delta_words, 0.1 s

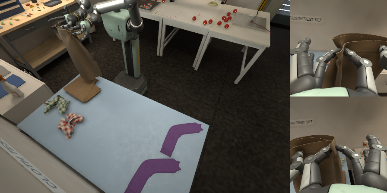R -626 494 1013, -50 3 -86, -86 -1 50, 2, tips 0 -22 143, 23 78 145, 0 -2 143, -23 78 145. L -507 510 943, -50 4 -87, -87 1 50, 1, tips 0 20 144, 23 -77 145, 0 2 145, -23 -77 146. Base. Camera 1824, 0 80 60, 100 0 0

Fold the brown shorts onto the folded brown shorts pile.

R right 10 down 4 away 7 tipaway 0 close 2t500514495i500500500m500482489r500500500 L right 10 down 4 away 8 tipaway 0 close 1t500485495i500500500m500521487r500499499 B500500500
